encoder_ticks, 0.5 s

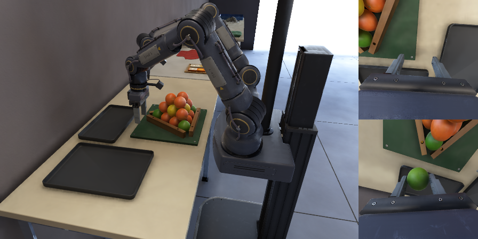R joints -13 39 11 80 -31 66 13, 541 -81 148, 11 0 -99, -38 92 -4, 53. L joints -19 34 -4 93 -20 60 26, 482 120 109, 0 0 -100, 0 100 0, 68. Torso joints 518. Base. Camera 116 1043 628, 19 -86 -48, -98 -22 1
1896,2491,2176,2964,1696,2796,2191,53,1829,2435,1997,3112,1824,2726,2349,68,518,0,0,2048

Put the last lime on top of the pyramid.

1818,2310,2199,3157,1778,2866,2349,50,1829,2435,1997,3111,1824,2725,2349,68,518,0,0,2048
